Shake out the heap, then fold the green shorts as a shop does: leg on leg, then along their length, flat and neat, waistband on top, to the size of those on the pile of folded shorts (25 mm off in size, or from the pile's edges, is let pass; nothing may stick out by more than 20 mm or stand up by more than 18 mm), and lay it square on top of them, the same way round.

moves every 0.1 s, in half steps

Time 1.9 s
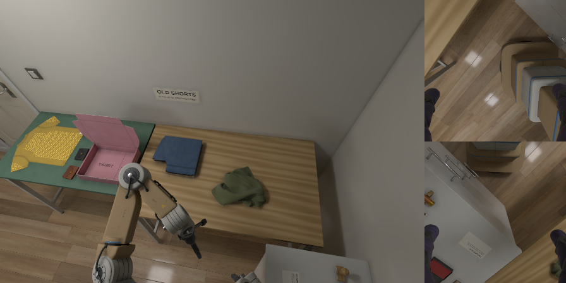C553 R515748266500600500447500585126t500426646i500574647e521668212 L461771319500600500553500415126t500575646i500426647e422683349

R500498496 L499496497
B500500503
B500500511
R497498497 B500500522
B500500533
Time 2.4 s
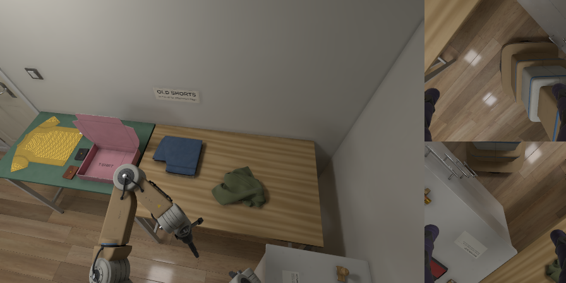C553 R512748270500600500443500582126t500426646i500574647e521669215 L457771320500600500557500418126t500575646i500426647e417683348

B500500543
B500500552
L500498496 B500500561
B500500568
B500500573
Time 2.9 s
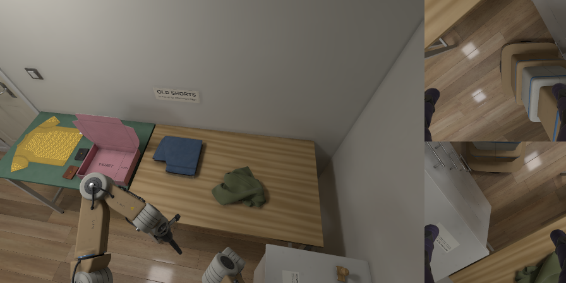C553 R499748284500600500427500568126t500426646i500574647e520669231 L434771321500600500573500432126t500575646i500426647e392683340

B500500577
B500500580
B500500580
B500500578
B500500574
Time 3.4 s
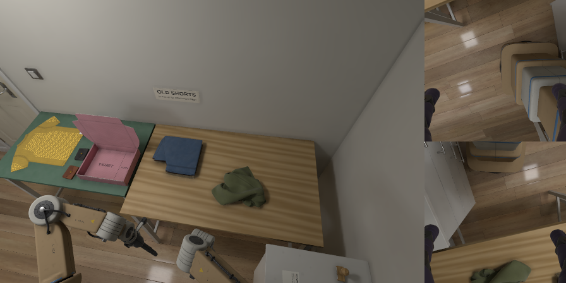C553 R478748297500600500410500544126t500426646i500574647e513669253 L405771314500600500590500456126t500575646i500426647e359683320

B500500572
B500500566
B500500558
B500500548
B500500540
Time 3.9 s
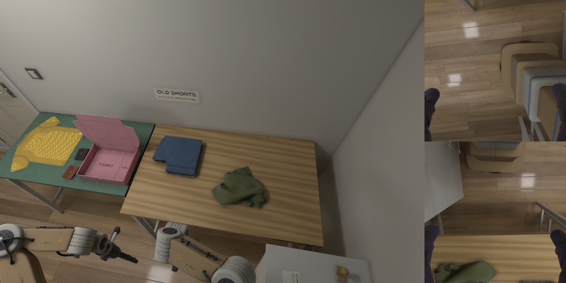C553 R460748303500600500403500523126t500426646i500574647e503669268 L385771304500600500597500477126t500575646i500426647e337683298

B500500528
B500500518
hold
B503500501
B507500499
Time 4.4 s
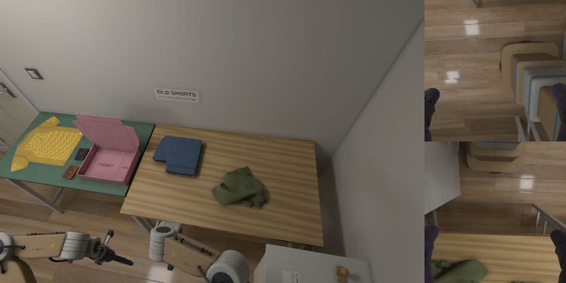C553 R456748304500600500402500519126t500426646i500574647e500669272 L381771301500600500598500481126t500575646i500426647e333683292

R503498499 B513501500
B518501500
B522501500
B526501500
B530501500
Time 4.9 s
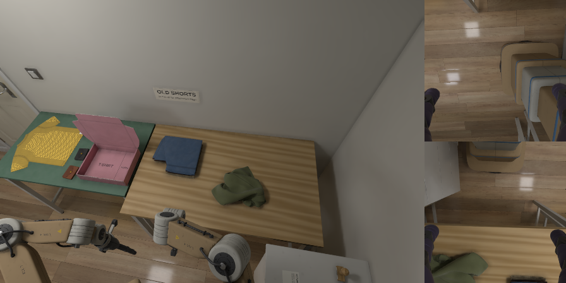C553 R458748316500600500402500519126t500426646i500574647e501669282 L383771313500600500598500481126t500575646i500426647e335683303

B534501500
B538501501
B540501501
B542501500
B544502500
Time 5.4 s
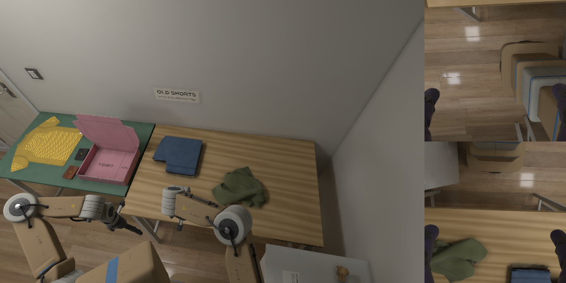C553 R461748337500600500402500519126t500426646i500574647e505669302 L386771334500600500598500481126t500575646i500426647e338683322

B546502501
B545502501
B545501501
B545501501
B544502500
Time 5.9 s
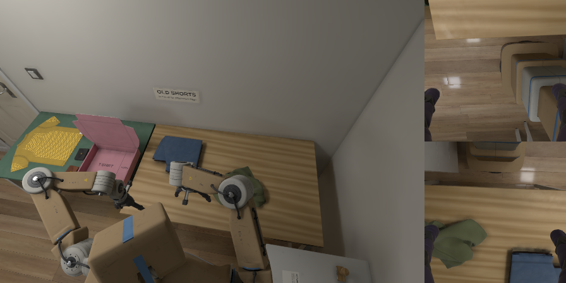C553 R465748363500600500402500518126t500426646i500574647e509668331 L390771360500600500598500482126t500575646i500426647e342683351

B542502500
B538501501
B535501501
B533501500
B529501500
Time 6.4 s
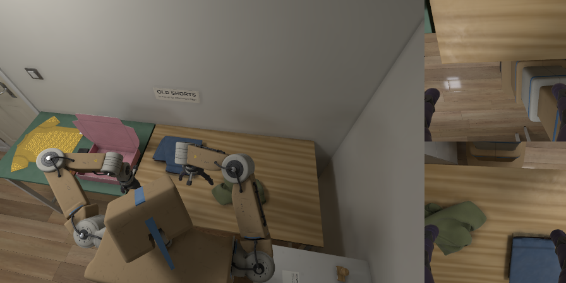C553 R467748381500600500402500518126t500426646i500574647e511668347 L392771377500600500598500482126t500575646i500426647e344683366

B524501501
B520501501
B515501500
B510500500
hold
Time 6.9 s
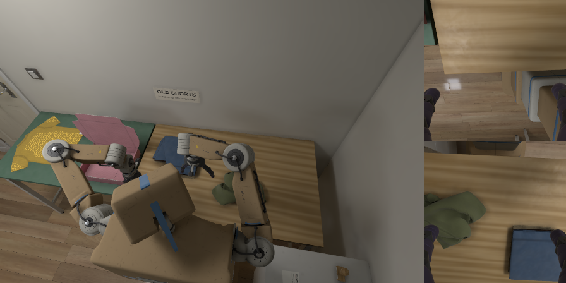C553 R468748389500600500402500518126t500426646i500574647e513668357 L393771385500600500598500482126t500575646i500426647e345683375

hold
hold
hold
hold
hold
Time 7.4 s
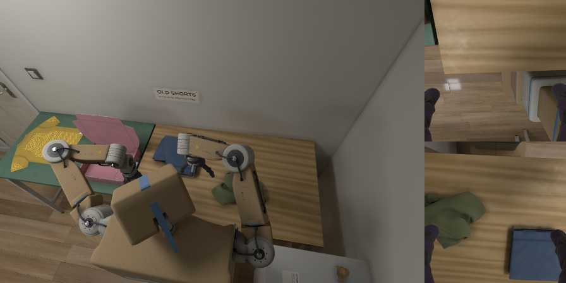C553 R468748389500600500402500518126t500426646i500574647e513669357 L393771385500600500598500482126t500575646i500426647e345683376

hold
hold
R524512491t500502500i500498500e523498504
R548528487t500512500i500488500e549500507
R560536484e559508511
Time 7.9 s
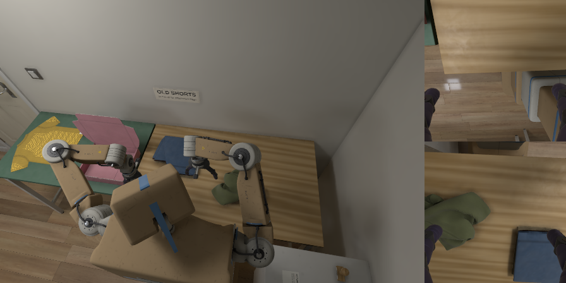C553 R475752387500600500402500518116t500433647i500566647e518668357 L393771385500600500598500482126t500575646i500426647e345683376

R558536483t500510499i500489499
R557534482t500507499i500490499
R556534484t500506500i500489500
R556534484t500505500i500488500
R556534484t500506500i500488500
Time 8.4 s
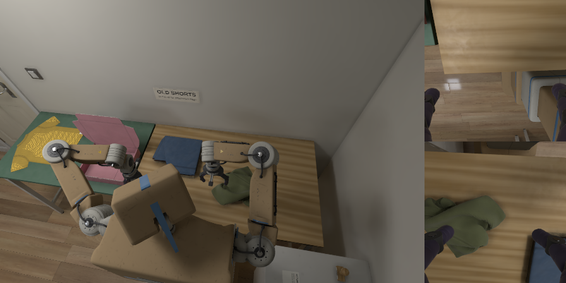C553 R490762384500600500402500518088t500444646i500549647e534673360 L393771385500600500598500482126t500575646i500426647e345683376

R558534485t500507500i500495500
R556534484t500508500i500495500
R555534486t500508500
R558536485t500500501i500493500e545518494
R556534484t500510500i500477497e545522494
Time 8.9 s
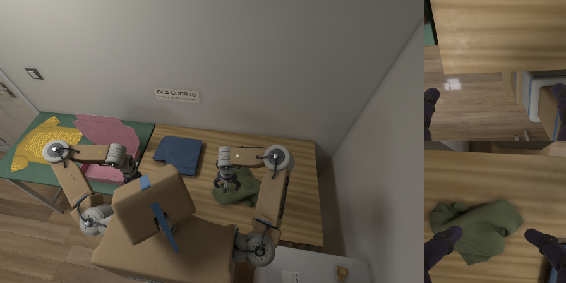C553 R505772380500600500402500518071t500453646i500541647e547678359 L393771385500600500598500482126t500575646i500426647e345683376

R556532484t500502500i500501500e545528494
R558534485t500502499
R558536485t500498500i500512501
R556534484
R556534484
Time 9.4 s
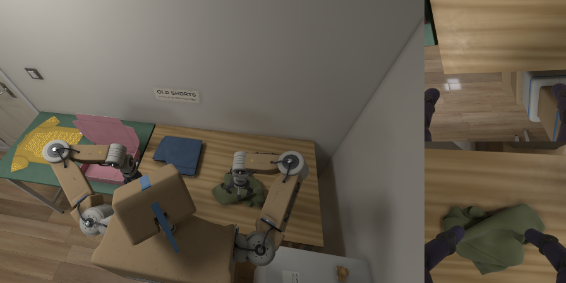C553 R519782377500600500402500518070t500456646i500542647e560685356 L394771385500600500598500482126t500575646i500426647e345683376

R556536484
R555534486
R555534486
R555534486
R553534485
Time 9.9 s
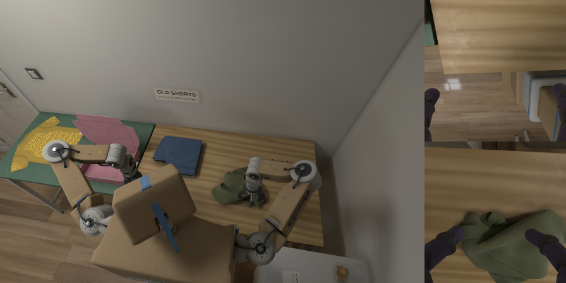C553 R534792373500600500402500518070t500456646i500543647e571692350 L394771385500600500598500482126t500575646i500426647e345683376

R552532487
R533518491
hold
hold
hold
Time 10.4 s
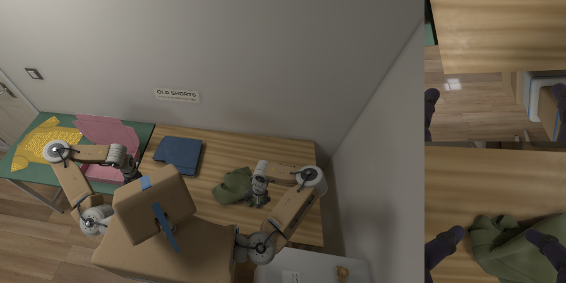C553 R540796372500600500402500518070t500456646i500543647e576696347 L394771385500600500598500482126t500575646i500426647e345683376

hold
hold
R499496497
hold
R499496497
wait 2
R514510517500494500500
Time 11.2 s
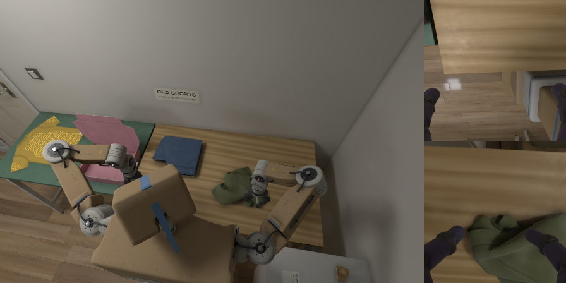C553 R540796372500600500402500518070t500456646i500543647e576695347 L394771385500600500598500482126t500575646i500426647e345683376

R526524538500488500500e499534506
R530530549500486500500
R529530546500486500500
R530530549502484501500
R528528546502484501500
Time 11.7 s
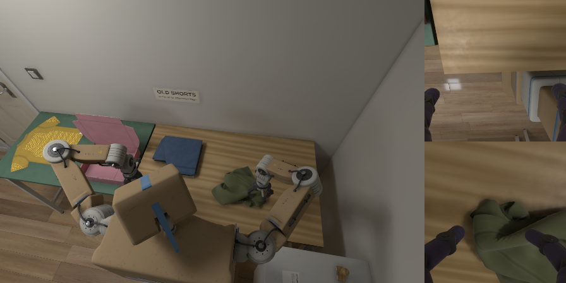C553 R547804385499600499400499505070t500456646i500543647e574703350 L394771385500600500598500482126t500575646i500426647e345683376

R524532535503488499500
R516540527503488499500
R514544522503488499500
R512542521503490499500
R508538512503494499500e484538510
